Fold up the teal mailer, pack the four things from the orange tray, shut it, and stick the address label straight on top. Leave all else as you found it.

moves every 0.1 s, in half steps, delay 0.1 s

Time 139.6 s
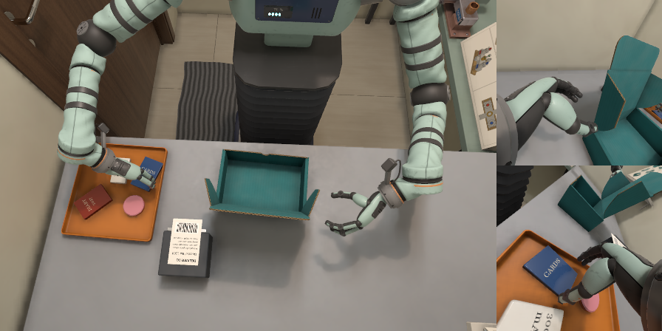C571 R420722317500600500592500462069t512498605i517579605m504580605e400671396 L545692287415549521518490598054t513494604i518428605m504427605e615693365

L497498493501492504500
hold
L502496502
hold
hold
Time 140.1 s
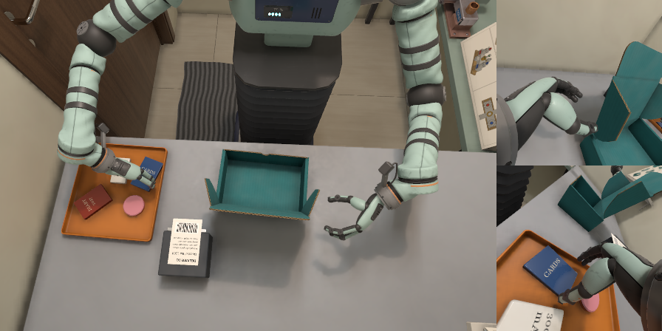C571 R420722317500600500592500462069t512498605i517579605m504580605e400671396 L545692286414547518515490598054t513494604i518428605m504427605e614694365

R504500503
R504506503
R503514505
R501524504
R502526502
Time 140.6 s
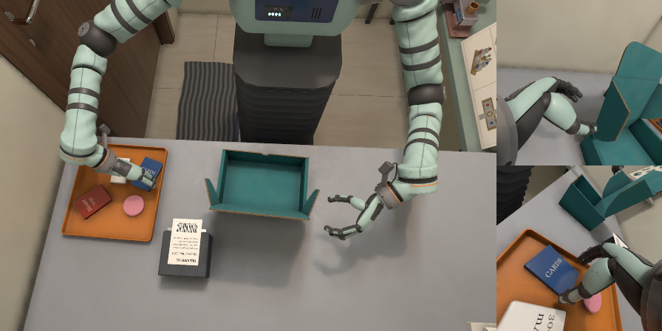C571 R420725317500600500592500462069t512498605i517579605m504580605e401673396 L545692286414547518515490598054t513494604i518428605m504427605e614694365

R502522500
R502512502
hold
hold
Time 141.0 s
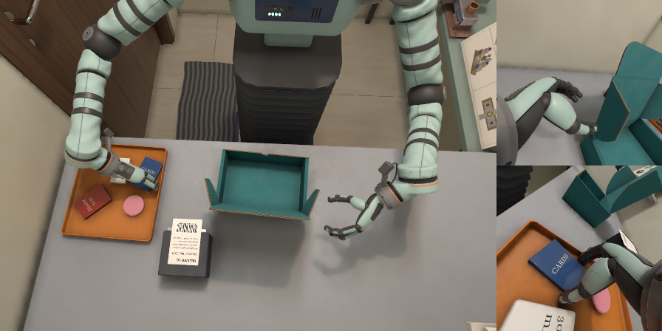C571 R420729317500600500592500462069t512498605i517579605m504579605e402675395 L545692286414547518515490598054t513494604i518428605m504427605e614694365

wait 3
R500496500
hold
hold
Rm500499500
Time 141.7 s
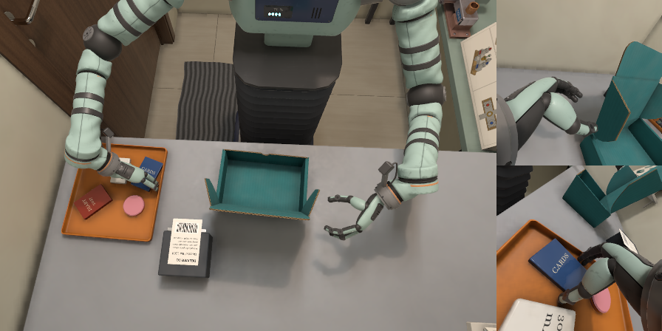C571 R420729317500600500592500462069t512498605i517579605m504579605e402675395 L545692286414547518515490598054t513494604i518428605m504427605e614694365

Rt500504500i500495500m500495500
hold
Rt500504500i500495500m500495500
Rt500504500i500495500m500495500
Rt500501500i500495500m500495500
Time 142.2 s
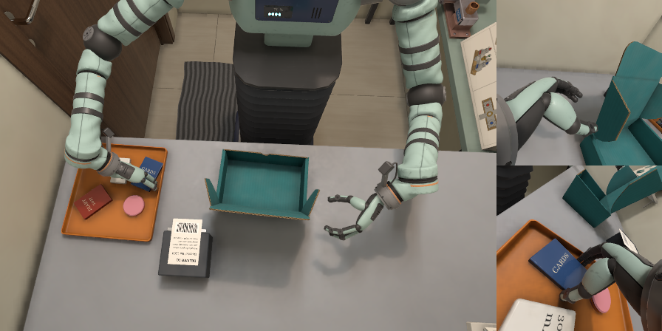C571 R420729317500600500592500462059t513502605i517574605m504574605e402675395 L545692286414547518515490598054t513494604i518428605m504427605e614694365

Rt500503500i500498500m500499500
Rt500512500i500494500m500498499
Rt501521499i500490499m500495499
R502480500t501522499i500488499m500494499
R502452500t501522498i500486499m500491499
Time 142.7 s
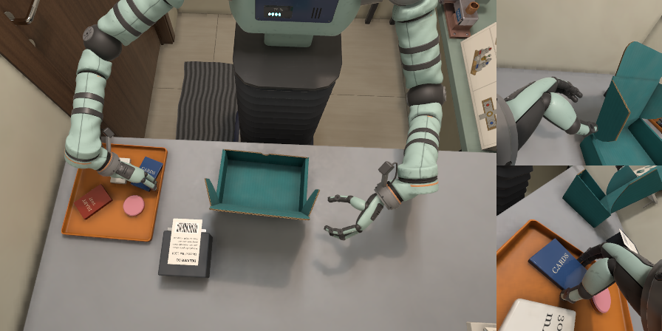C571 R420729317500600500592500462056t512504605i517572605m504573605e402674395 L544692286414547518515490598054t513494604i518428605m504427605e614694365

R507424505502502500500i500485499
R515406509504508501500
R534418516508522501500
R556448526513538504500
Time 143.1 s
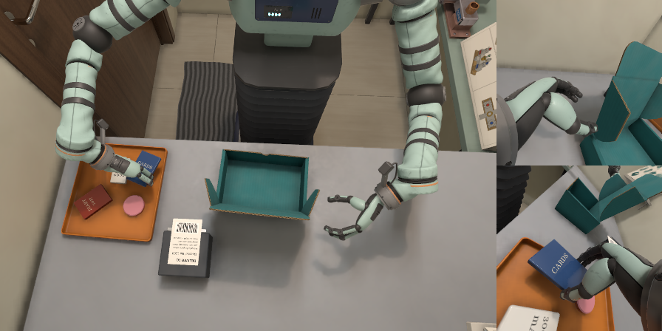C571 R422712318499600502590502457056t512504605i518572605m504573605e396665398 L544692286414547518515490598054t513494604i518428605m504427605e614694365

R569472534517548507500
R575482535519550505500e488470512
R575488535519550505500e494480499
R573490535519550507500
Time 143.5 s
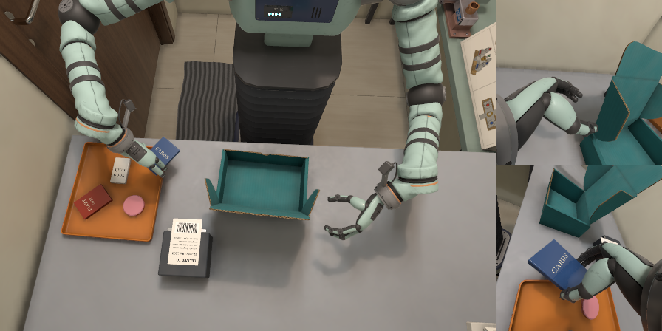C571 R435707325497599514573512432056t512504605i518572605m504572605e394658401 L545692286414547518515490598054t513494604i518428605m504427605e614694365

R575488533519552505500
R577488534517552505500
R586490529513550506500
R602492522507550507500
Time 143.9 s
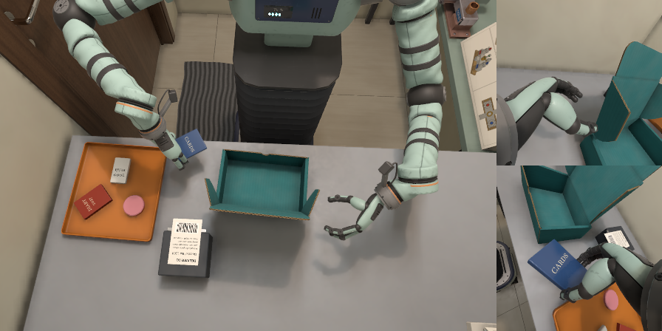C571 R454705333500596530537528411056t512504605i518572605m504572605e395656393 L545692286414547518515490598054t513494604i518428605m504427605e614694365

R612492509499544506500e550544409
R616494498491534507500e568550400
R617496492485530507500e583544395
R615496489483528507500e599534395
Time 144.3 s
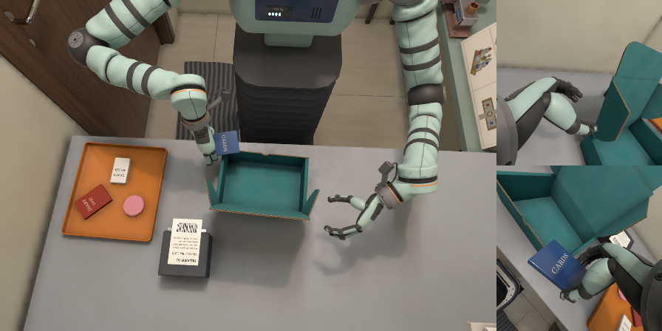C571 R478705334503597526507526404056t512504605i518572605m504572605e409665371 L545692286414547518515490598054t513494604i518428605m504427605e614694365

R591498469481522507500t502522498i499486499
R555500438477516504500
R517508424475510502500
R487518421477506502500
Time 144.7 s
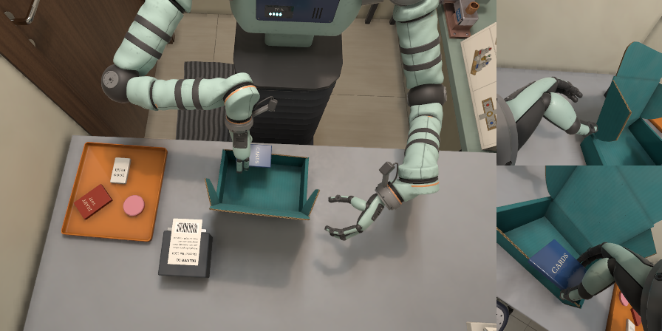C571 R495705325501599512492512401056t513504605i517572605m504572605e423668359 L545692286414547518515490598054t513494604i518428605m504427605e614694365

R478540441484502501500
R484564473492500499500
R491574492
R494574499
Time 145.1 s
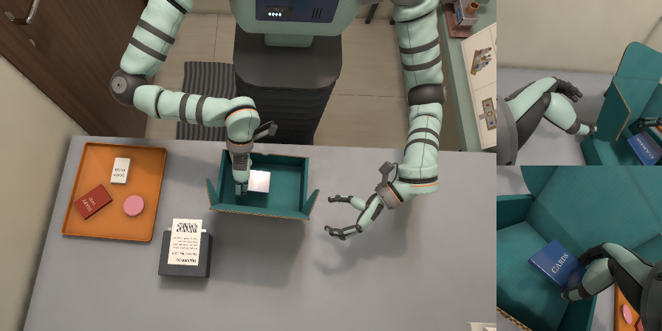C571 R493716312500600501490501400056t513504605i517572605m504572605e425676362 L545692286414547518515490598054t513494604i518428605m504427605e614694366

R496560501498500500500
R497540504
R497520504
hold
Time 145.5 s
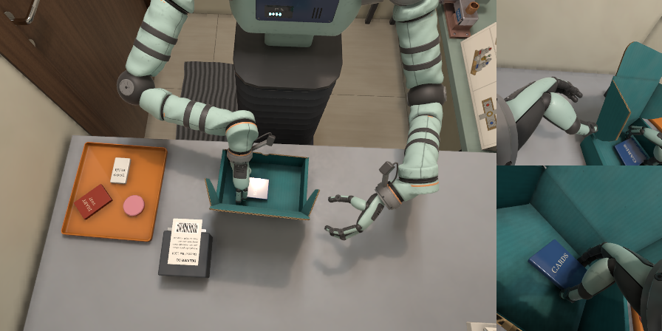C571 R493728312500600500490500400056t513504605i517572605m504572605e426680365 L545692286414547518515490598054t513494604i518428605m504427605e614694366

R498498502
hold
Rt500522498
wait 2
R498498502
hold
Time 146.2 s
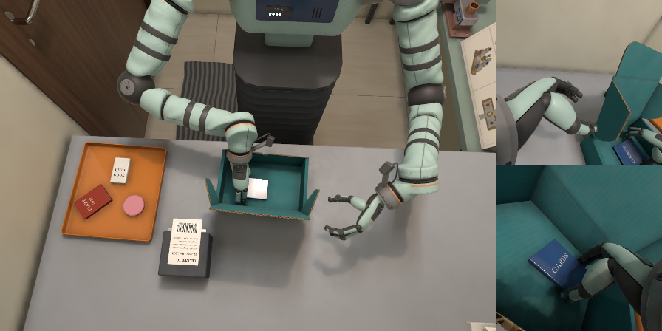C571 R492729312500600500490500400056t513504605i517572605m504572605e426680366 L545692286414547518515490598054t513494604i518428605m504427605e614694366

hold
R500496502t500521498i500486499m500492499
Rt500510500i500493500m500496500
R500494502t501500500i500501500m500500501
R500490502t500499500m500501500
R500484502t500499500i500502500m500502500e497490491
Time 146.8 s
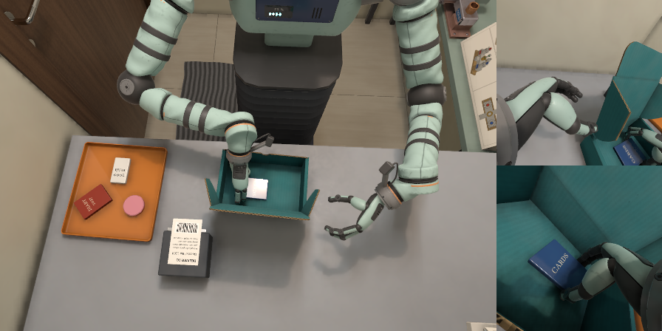C571 R492729312500600500490500400058t513503604i517573605m504573605e425680366 L545692286414547518515490598054t513494604i518428605m504427605e614694366

R502460502t500499500i500502500m500502499e496482485
R505434507t500497500i500503500m500503500e497476483
R513414517502500498500t500492500i500509500m500509500e504472476
R519408534506500499500t500494500i500509500e507470473
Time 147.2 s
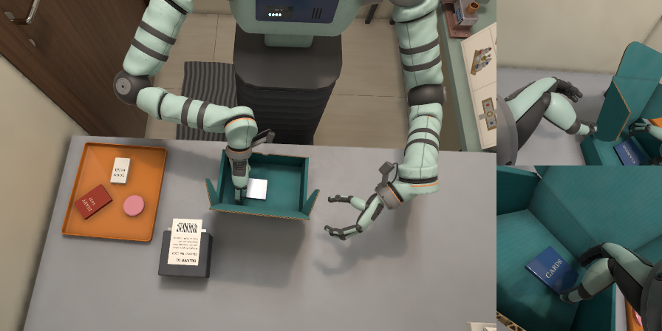C571 R493718313500600500490500400064t513499604i517576605m503577605e425675362 L545692286414547518515490598054t513494604i518428605m504427605e614694365

R511428567516500499500m500506500e499472482
R490454592527496498500
R446478580531488499500
R401492554533480500500
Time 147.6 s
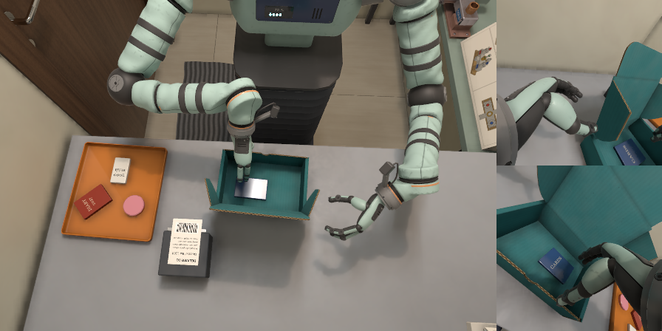C571 R492705328501599513493513401077t513495604i517585605m503584605e418668363 L545692286414547518515490598054t513494604i518428605m504427605e614694365

R378496534528474501500e403464591
R371498516524472502500e414464599
R372502498514474502500
R377504483501474504500
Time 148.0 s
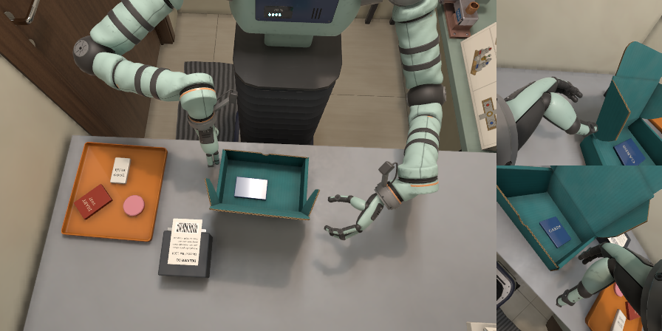C571 R469705335497595531509531405077t513495604i517585605m503584605e403662379 L545692286414547518515490598054t513494604i518428605m504427605e614694365

R382506467491474507500
R384506456483474507500
R385508452478472508500e485496552
R385508452476472508500
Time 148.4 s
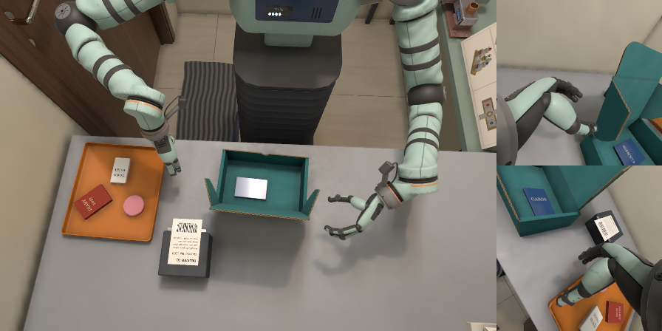C571 R439706326487597522529525408077t513495604i517585605m503584605e393655398 L545692286414547518515490598054t513494604i518428605m504427605e614694365

R385508452476474508500
R385510452478474508500
R386510452478474508500
R388510452476474508500
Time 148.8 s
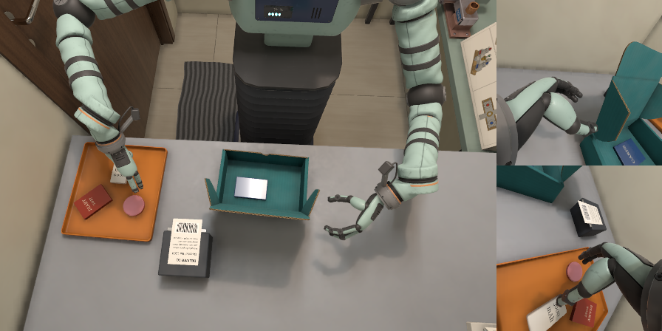C571 R413709314480598503547512412077t513495604i517585605m503584605e393657403 L545692286414547518515490598054t513494604i518428605m504427605e614694365

R388514452478474508500
R396520456481476507500
R430540470485484506500
R466556484491492505500
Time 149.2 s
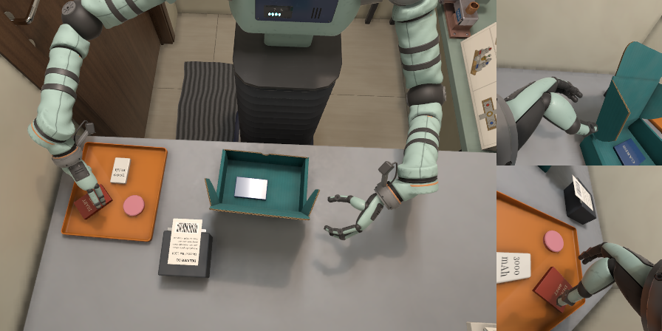C571 R391712304478596486560502420077t513495604i517585605m503584605e395663400 L544692286414547518515490598054t513494604i518428605m504427605e614694365

R489544494495496503500
R498522498
R502508500500498502500
hold
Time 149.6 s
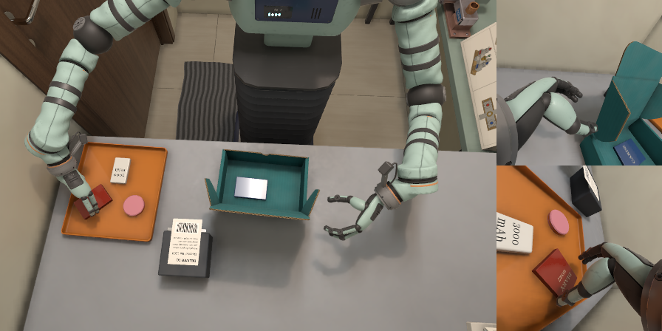C571 R385721302477595480563499423077t513495604i517585605m503584605e399669396 L544692286414547518515490598054t513494604i518428605m504427605e614694365

hold
hold
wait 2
R506494503
hold
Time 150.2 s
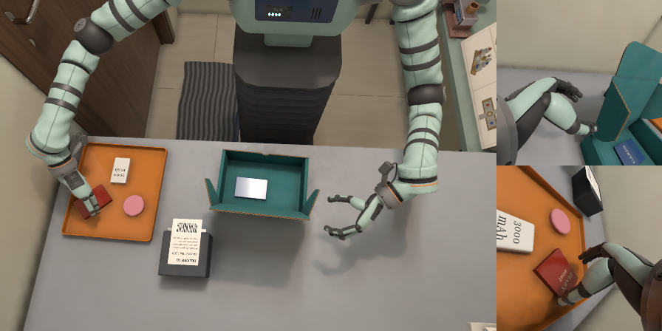C571 R385721302476595480564500423077t513495604i517585605m503584605e399670396 L544692286414547518515490598054t513494604i518428605m504427605e614694365

hold
hold
R506514503
R506530503
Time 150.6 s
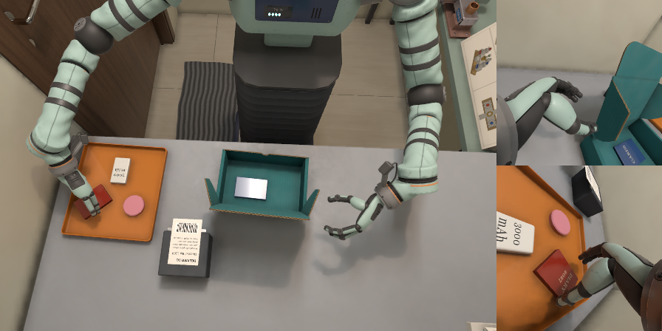C571 R386723302476595480564500423077t513495604i517585605m503584605e399670396 L544692286414547518515490598054t513494604i518428605m504427605e614694365

R506532503500502500500
R504524503
R502512502
R502502502
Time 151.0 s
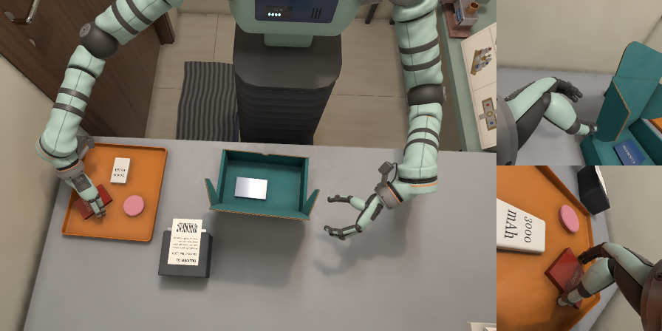C571 R386729302476595480563500423077t513495604i517585605m503584605e401674395 L544692286414547518515490598054t513494604i518428605m504427605e614694365

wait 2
Rt500503500i500497500m500497500
Rt500505500i500495500m500495500
Rt500505500i500495500
Rt500505500i501495500m500495500
Rt500505500i501494500m500495500
Rt499505500i500494500m500495500
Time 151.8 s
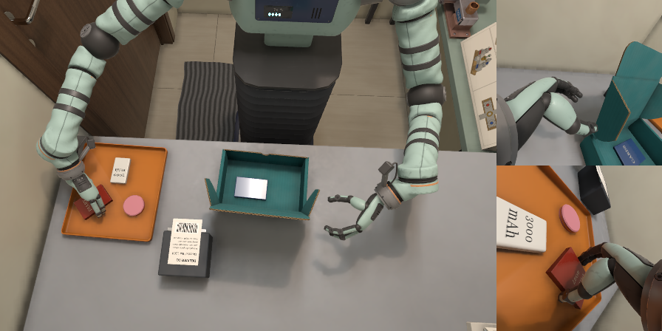C571 R386729302476595480563500423065t513501605i517579605m503578605e401674395 L545692286414547518515490598054t513494604i518428605m504427605e614694365

Rt500505500i500494500m500495500
Rt500505500i500494500m500495500
Rt500499500i500494500m500501500
Rt500505500i500496500m500499499
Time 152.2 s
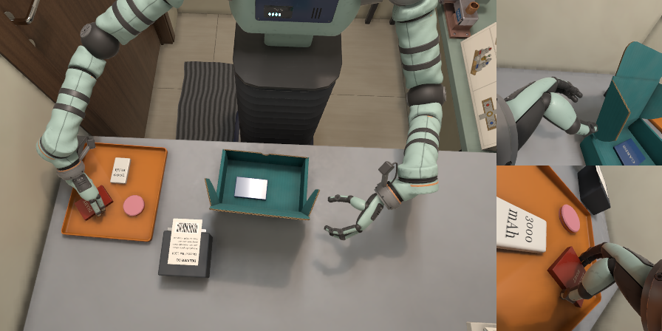C571 R386729302476595480563500423058t513504604i517575605m503574605e401674395 L545692286414547518515490598054t513494604i518428605m504427605e614694365

Rt500514500i500492501m500496500
Rt501523498i500487500m500493499
R502492502t501522498i500486500
R500468500i500485499m500492499
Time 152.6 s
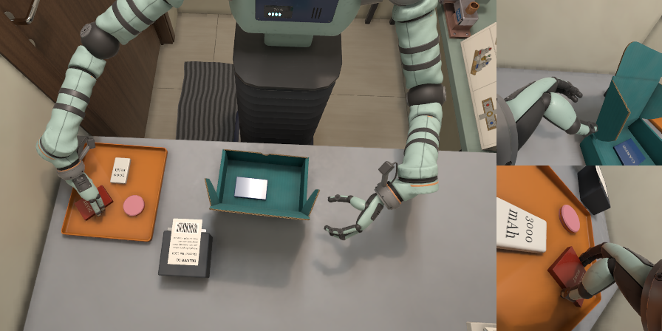C571 R386729302476595480563500423056t513506605i517574605m503574605e401673396 L545692286414547518515490598054t513494604i518428605m504427605e614694365

R502438500t501521498
R513412506502502500500i500485499m500492499
R528404515504506501500
R562430529508512501500
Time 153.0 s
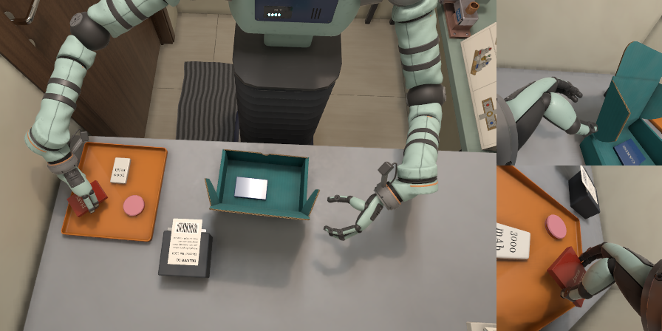C571 R389712303475595482561502421056t513505605i518573605m503574605e396664399 L544692286414547518515490598054t513494604i518428605m504427605e614694365

R594462543514520502500e481458529
R609480549518524503500
R611488550518524501500
R613492550518524501500
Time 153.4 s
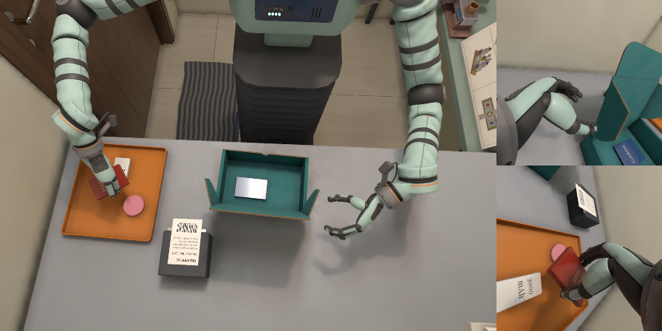C571 R408708312471596496549511414056t513505605i518573605m503574605e393657404 L545692286414547518515490598054t513494604i518428605m504427605e614694365

R613492550518526501500
R611490550518526501500
R611490550518524501500
R611490550520524503500
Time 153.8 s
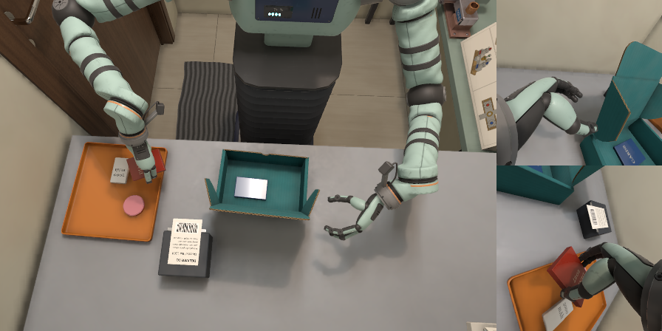C571 R431706323470594514532524408056t513505605i518573605m503574605e393654399 L545692286414547518515490598054t513494604i518428605m504427605e614694365

R613490550518524503500
R614490544514524502500e543526414
R618492536506524503500e555526406
R620494521491522505500e568522398
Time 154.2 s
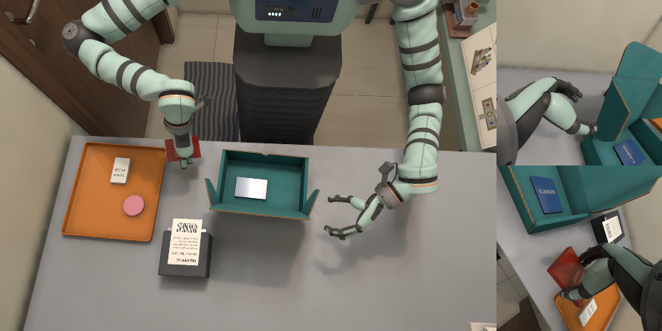C571 R459705335472591530511534407056t513505605i518573605m503574605e403660378 L545692286414547518515490598054t513494604i518428605m504427605e614693365

R623494507479520504500e583518395
R622494497471518505500e602510394
R619496490466516506500e616492394
R612498477467516504500e623462401
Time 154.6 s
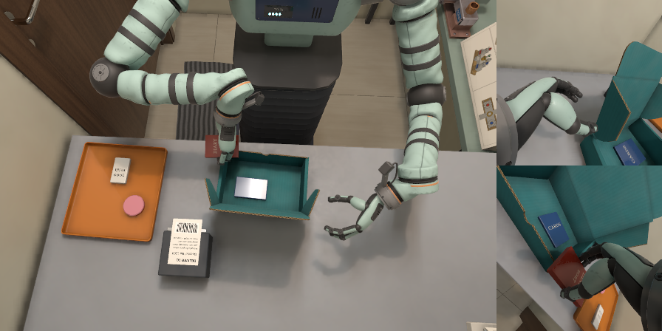C571 R486705333470594515497515401056t513505605i518573605m503574605e425661354 L545692286414547518515490598054t513494604i518428605m504427605e614694365

R597500458471514503500e615446420
R557500431482510501500e567480463
R517506414492504499500e516524499
R494532428
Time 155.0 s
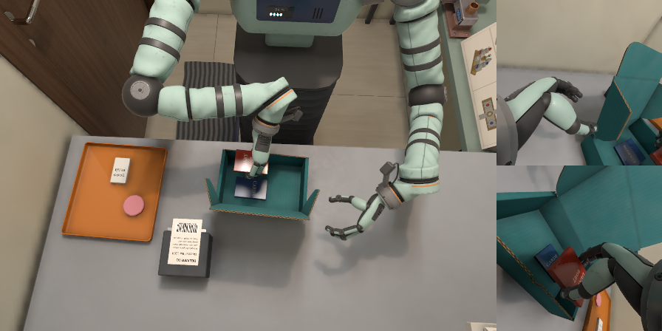C571 R500706318468595503490500401056t513505605i518573605m503574605e441656344 L545692286413547518515490598054t513494604i518428605m504427605e614694365

R489560456
R493572481e502564527
R497572495
R498556502
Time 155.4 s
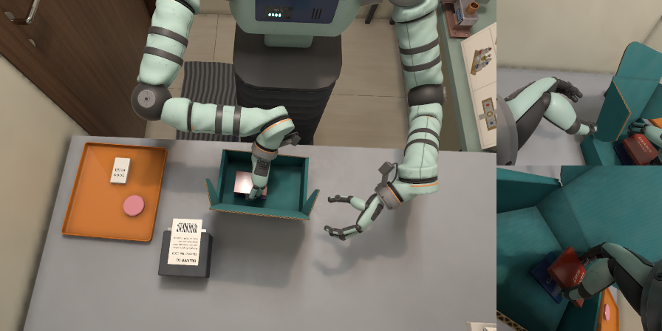C571 R499721312469595503490500401056t513505605i518573605m503574605e442668348 L545692286414547518515490598054t513494604i518428605m504427605e614694365

R495536503
R495516503
hold
hold
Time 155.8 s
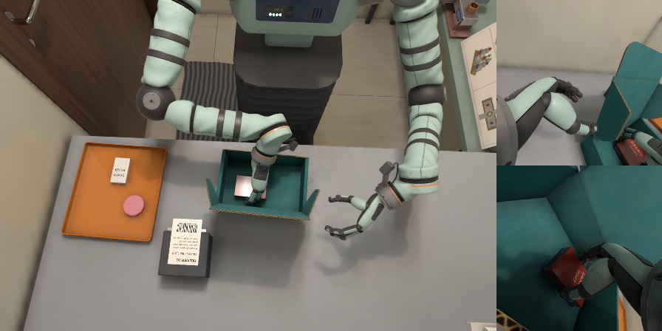C571 R498726312469595503490500401056t513505605i518573605m503574605e442671349 L545692286414547518515490598054t513494604i518428605m504427605e614694365

R500496502
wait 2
R498496502
R495498503
hold
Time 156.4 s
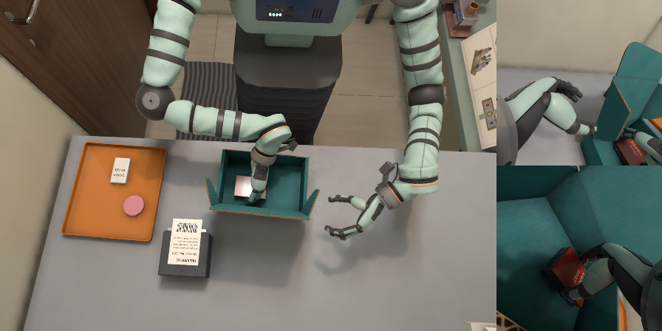C571 R498726312469595503490500401056t513505605i518573605m503574605e442671350 L545692286414547518515490598054t513494604i518428605m504427605e614694365

hold
R500496502
hold
Rt500511500i500493500m500496500
R500494502t501500500i500499500m500499500
R500492502t500499500i500501500m500501500
R498490502t500499500i500502500m500502500
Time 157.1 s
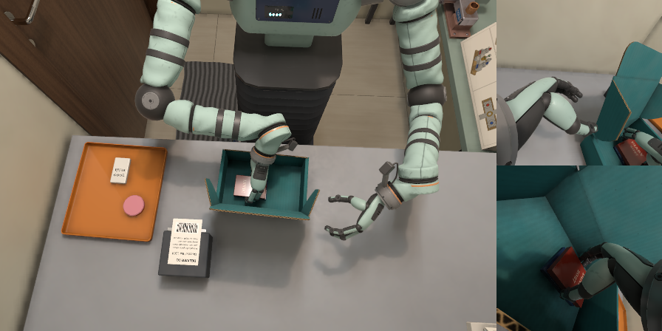C571 R498726312469595503490500401059t513503605i518574605m503574605e442671350 L545692286414547518515490598054t513494604i518428605m504427605e614694365

R498476502t500499500i500502500m500503500
R499452504t500498500i500503500m500503500
R500430514t500492500i500508500m500508500
R499416530t500488499i500509500m500512500e491456484
